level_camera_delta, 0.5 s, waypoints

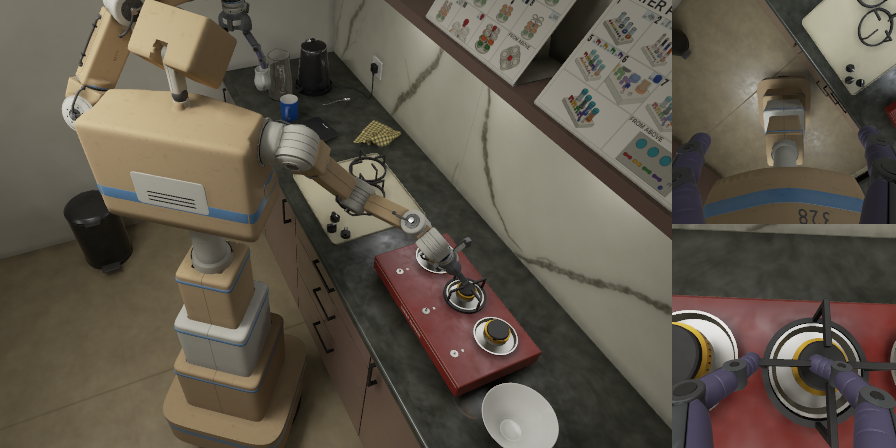R 409 1190 960, 53 82 23, 40 0 -92, 41, tips 0 -28 145, 0 29 146. L -258 736 1370, 0 100 0, 97 0 -23, 126, tips 0 75 146, 0 -74 147. Base. Camera 1333, 2 72 70, 100 -3 0

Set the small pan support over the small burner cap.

R501505500500500500504t500497500i500503500 L500500500500500500500 B500500500
